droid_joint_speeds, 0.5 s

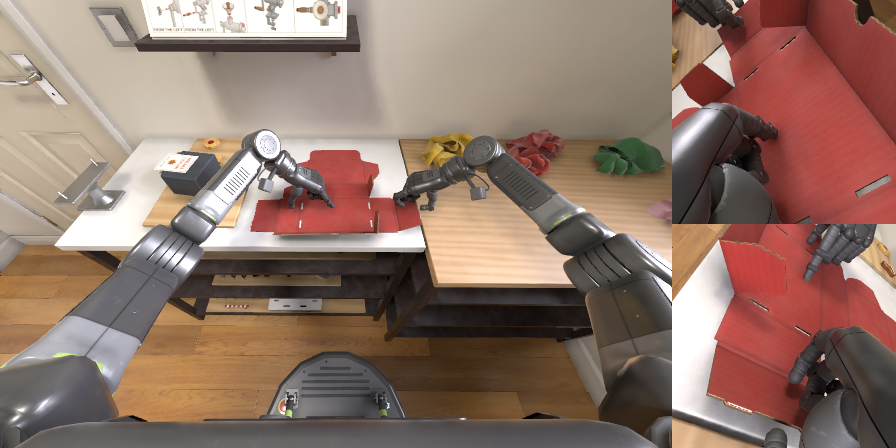R joints 62 42 -57 71 100 -72 -64, 543 -222 19, 1 5 -100, 17 98 5, 26, tips 17 18 106, 16 75 108, 6 44 74, -10 40 66, -21 39 60. L joints 60 16 -45 63 76 -81 -60, 562 68 12, 1 1 -100, -3 100 1, 73, tips 15 12 122, 15 -107 123, 6 -43 74, -10 -40 66, -21 -39 60. Torso joints 256. Base. Camera 103 -1 537, 60 0 -80, -1 -100 0

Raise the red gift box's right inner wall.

[-0.03, -0.04, -0.01, 0.05, 0.08, 0.11, 0.02, 0.73, 0.000, 0.000, 0.000, 0.000, 0.000, 0.000, 0.000, 0.000, 0.000, 0.000, 0.000, 0.000, 0.000, 0.000, 0.000, 0.00, 0.00, 0.00, 0.00, 0.00, 0.00, 0.00, 0.40, 0.000, 0.000, 0.000, 0.000, 0.000, 0.000, 0.000, 0.000, 0.000, 0.000, 0.000, 0.000, 0.000, 0.000, 0.000, 0.001, 0.000, 0.000, 0.000]
